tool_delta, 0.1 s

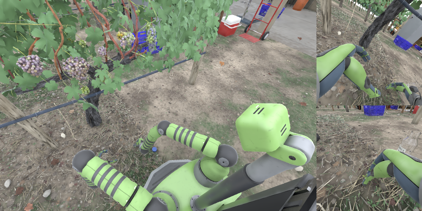R -138 1396 668, -46 88 9, 20 0 98, 3, tips 17 24 147, 15 51 143, 7 35 76. L -313 1210 477, 53 53 67, 79 0 -62, 103, tips 15 18 143, 23 -99 143, 6 -100 144. Camera 1438, 5 76 65, 100 -6 0

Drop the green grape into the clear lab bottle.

R512517451498502503497t499507500i501494497m501500497 L500500500500500500501t500500499i500500500m500500500
